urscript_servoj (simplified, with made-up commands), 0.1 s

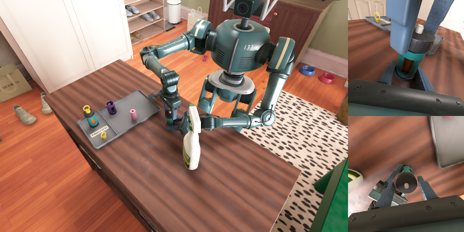R joints 83 36 -74 92 -96 102 83, 497 -169 96, 0 0 -100, -47 -88 0, 57. L joints 43 7 -55 78 -101 41 -44, 498 -170 15, 17 -92 -37, -98 -18 -1, 46. Torso joints 429. Base. Camera 1061 152 800, -59 -31 -75, -47 88 0
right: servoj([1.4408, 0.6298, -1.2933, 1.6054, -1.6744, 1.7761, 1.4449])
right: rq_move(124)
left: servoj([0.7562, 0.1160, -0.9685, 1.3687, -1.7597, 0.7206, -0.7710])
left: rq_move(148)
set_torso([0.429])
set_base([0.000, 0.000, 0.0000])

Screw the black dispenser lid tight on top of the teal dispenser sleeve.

right: servoj([1.4496, 0.6288, -1.3072, 1.5981, -1.6672, 1.7730, 0.9792])
left: servoj([0.7519, 0.1167, -0.9713, 1.3599, -1.7588, 0.7220, -0.7800])
left: rq_move(169)
set_base([0.000, 0.000, -0.0002])
